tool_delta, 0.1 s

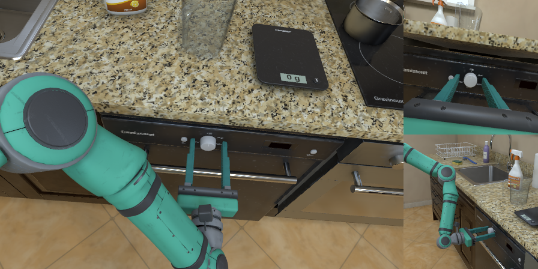R 85 566 342, 4 0 100, 100 0 -4, 68. Camera 1342, 10 83 55, 99 -12 0

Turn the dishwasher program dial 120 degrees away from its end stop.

R500499500500500500466
